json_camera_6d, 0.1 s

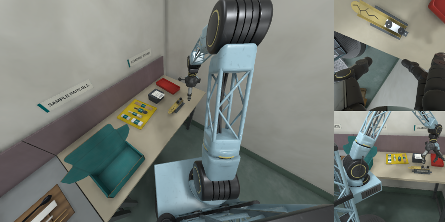R 197 -148 948, 6 65 76, 24 -75 62, 81, tips 0 -59 176, 30 119 162, 0 44 178, -30 119 162. Camera 819, 0 -64 -77
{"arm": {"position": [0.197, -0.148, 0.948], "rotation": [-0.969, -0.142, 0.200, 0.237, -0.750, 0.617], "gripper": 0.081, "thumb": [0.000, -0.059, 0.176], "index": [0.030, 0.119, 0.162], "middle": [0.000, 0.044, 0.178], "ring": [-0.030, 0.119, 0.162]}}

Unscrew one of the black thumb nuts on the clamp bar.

{"arm": {"position": [0.182, -0.150, 0.955], "rotation": [-0.807, -0.404, 0.432, 0.588, -0.623, 0.516], "gripper": 0.062, "thumb": [0.000, -0.050, 0.176], "index": [0.030, 0.125, 0.156], "middle": [0.000, 0.032, 0.178], "ring": [-0.030, 0.125, 0.156]}}
